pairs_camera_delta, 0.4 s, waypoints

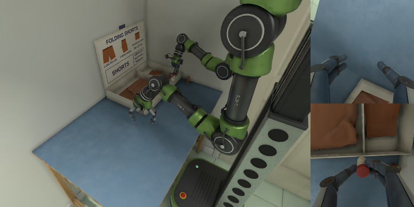R 129 -209 1297, -9 68 73, 46 -62 63, 17, tips 0 -19 145, 12 13 146, -12 17 147. L -62 80 922, -2 77 64, -99 -9 7, 70, tips 0 45 146, 12 -43 147, -12 -43 147. Base. Camera 822, 2 -76 -65

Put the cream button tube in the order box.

R: position x=-5 y=-45 z=+66 rotation rx=-1.1 ry=+1.7 rz=-1.8 grip=-15 thumb thumb_x=+0 thumb_y=+9 thumb_z=-3 index index_x=+0 index_y=-4 index_z=-1 middle middle_x=+0 middle_y=-11 middle_z=-4 | L: position x=+0 y=+0 z=+0 thumb thumb_x=+0 thumb_y=+0 thumb_z=+0 index index_x=+0 index_y=+0 index_z=+0 middle middle_x=+0 middle_y=+0 middle_z=+0 | base forward=+0 left=+0 turn_left=+0.0
